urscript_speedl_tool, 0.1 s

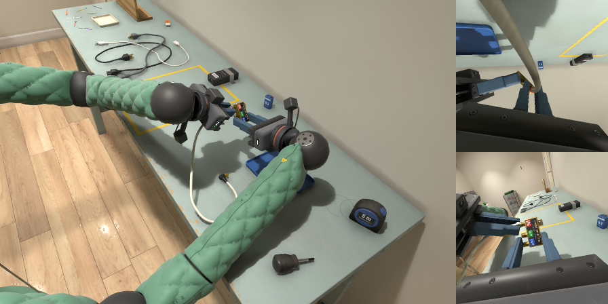R 64 508 660, -64 19 74, 77 10 64, 37. L 21 481 666, 57 51 64, -58 -30 76, 12. Camera 631, 3 69 72, 100 -4 0

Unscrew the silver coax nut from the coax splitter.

speedl(in_tool([0.000, 0.000, 0.000, 0.00, 0.00, 0.00]), a=5) # right
rq_move(255) # right
speedl(in_tool([0.001, 0.011, 0.001, 0.96, -0.01, -1.92]), a=5) # left
rq_move(231) # left
